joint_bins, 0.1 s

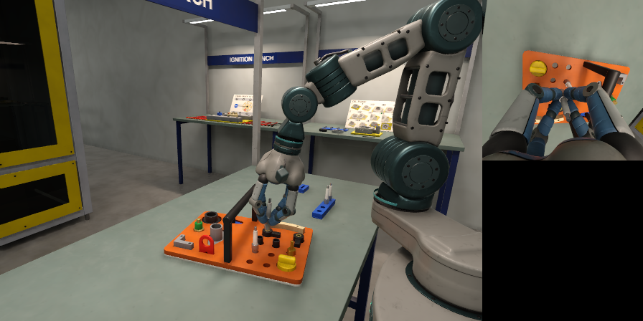R joints 47 -78 -12 139 3 42 49, 420 11 118, 18 7 -98, 93 -35 15, 11, tips 0 -14 157, 16 0 156, 0 16 157, -14 0 157. Torso joints 591. Base. Camera 131 551 413, 55 -80 -26, -82 -57 1

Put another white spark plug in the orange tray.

121 126 131 129 130 123 144 0 128 128 128 128 128 128 128 128 128 128 128 128 128 128 128 128
